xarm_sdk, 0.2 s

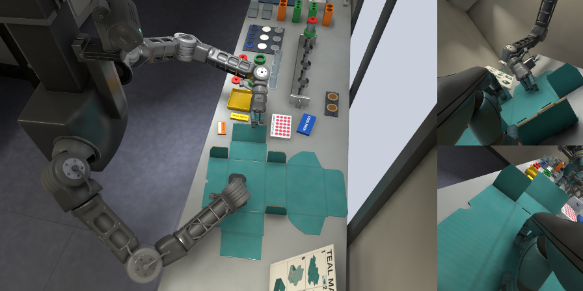R 480 -38 -1, 1 0 -100, -3 100 0, 30, tips 16 16 107, 16 77 107, 6 44 74, -10 40 66. L 529 228 85, 0 -56 -83, -2 83 -56, 29, tips 16 -17 107, 16 -78 108, 6 -44 74, -10 -40 66. Base. Camera 530 -656 1178, -10 58 -81, 99 13 -2
right.set_servo_cartesian([479.7, -38.1, -0.6, -179.8, 0.4, -178.3])
right.set_gripper_position(262)
right.move_thumb(15.6, 15.9, 107.1)
right.move_index(16.0, 77.4, 107.4)
right.move_middle(6.1, 43.7, 74.1)
right.move_ring(-10.1, 40.3, 66.3)
left.set_servo_cartesian([529.4, 228.1, 85.0, -145.8, -0.4, -179.1])
left.set_gripper_position(256)
left.move_thumb(15.9, -17.0, 106.5)
left.move_index(15.8, -78.2, 107.7)
left.move_middle(6.0, -43.7, 74.0)
left.move_ring(-10.1, -40.2, 65.7)
base.move(0.0, 0.0, 0.0)

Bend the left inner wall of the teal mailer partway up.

right.set_servo_cartesian([477.2, -41.4, -12.4, -179.6, 0.0, -178.2])
right.set_gripper_position(301)
right.move_thumb(13.8, 13.6, 108.1)
right.move_index(14.0, 81.0, 109.4)
right.move_middle(6.1, 43.7, 73.6)
right.move_ring(-10.0, 40.3, 66.4)
left.set_servo_cartesian([527.7, 203.7, 95.3, -138.4, -1.0, -179.2])
left.set_gripper_position(259)
left.move_thumb(16.8, -17.1, 106.7)
left.move_index(15.3, -78.2, 107.4)
left.move_middle(6.0, -43.8, 74.0)
left.move_ring(-9.4, -40.3, 65.4)
